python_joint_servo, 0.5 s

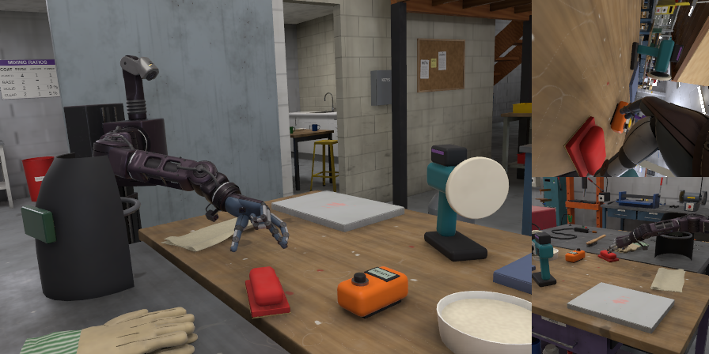R joints 93 69 -106 64 53 -27 -14, 592 -591 76, 26 -74 -62, 95 33 0, 81, tips 13 -11 103, 20 90 104, 5 89 105, -8 34 56, -18 33 50. Torso joints 633. Camera 785 -1381 363, -21 96 -18, 98 20 -6
arm.servo_j([1.632, 1.209, -1.850, 1.119, 0.923, -0.475, -0.237])
arm.gripper.move(0.081)
arm.move_thumb(0.013, -0.011, 0.103)
arm.move_index(0.020, 0.090, 0.104)
arm.move_middle(0.005, 0.089, 0.105)
arm.move_ring(-0.008, 0.034, 0.056)
arm.move_little(-0.018, 0.033, 0.050)
torso.move(0.633)

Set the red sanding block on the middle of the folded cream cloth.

arm.servo_j([1.552, 1.115, -1.885, 0.861, 1.174, -0.307, -0.451])
arm.gripper.move(0.072)
arm.move_thumb(0.013, -0.001, 0.105)
arm.move_index(0.020, 0.082, 0.106)
arm.move_middle(0.005, 0.083, 0.105)
arm.move_little(-0.017, 0.033, 0.050)
